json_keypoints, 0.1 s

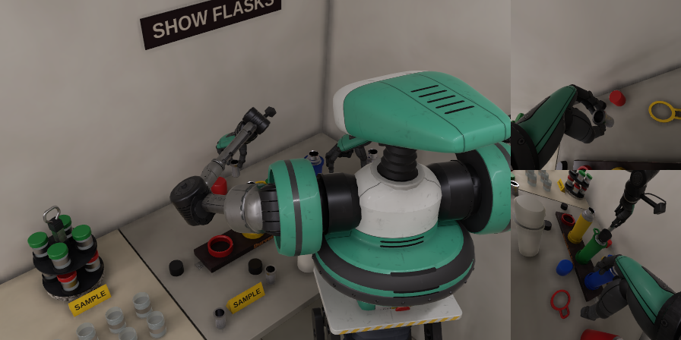R 443 -44 209, 0 2 -100, 31 95 1, 78, tips 15 0 124, 24 93 125, 7 93 125, -10 40 66, -21 39 60. L 559 291 195, 1 0 -100, -67 -74 0, 26, tips 15 -26 124, 24 -68 125, 6 -66 125, -10 -42 56, -22 -42 51. Base. Camera -726 345 1116, 80 -7 -60, -12 -99 -3
{"right": {"points": [444.0, -46.1, 328.6, 428.2, -90.9, 208.0, 458.7, 2.3, 209.3], "thumb": [14.9, 0.0, 124.5], "index": [24.0, 92.8, 125.0], "middle": [6.5, 93.4, 124.9], "ring": [-9.6, 40.3, 66.2], "little": [-21.5, 39.4, 59.6]}, "left": {"points": [558.1, 290.8, 314.7, 543.6, 273.5, 194.6, 574.5, 307.8, 194.8], "thumb": [15.0, -25.6, 124.2], "index": [24.1, -67.7, 125.3], "middle": [6.5, -65.7, 124.9], "ring": [-10.3, -42.2, 56.0], "little": [-21.6, -41.7, 50.8]}, "base": [0.0, 0.0, 0.000]}

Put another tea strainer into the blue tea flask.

{"right": {"points": [449.4, -99.6, 308.3, 433.3, -145.0, 187.9, 463.9, -51.4, 188.8], "thumb": [15.1, -0.2, 124.4], "index": [23.9, 93.0, 125.0], "middle": [6.5, 93.6, 124.9], "ring": [-9.7, 40.2, 65.5], "little": [-21.3, 39.4, 59.7]}, "left": {"points": [555.9, 240.0, 339.3, 544.5, 229.8, 219.2, 569.0, 249.6, 219.4], "thumb": [16.0, -32.7, 123.2], "index": [23.2, -62.8, 124.1], "middle": [6.5, -61.7, 123.9], "ring": [-10.3, -43.0, 56.1], "little": [-20.8, -40.8, 51.3]}, "base": [0.1, 0.1, 0.000]}
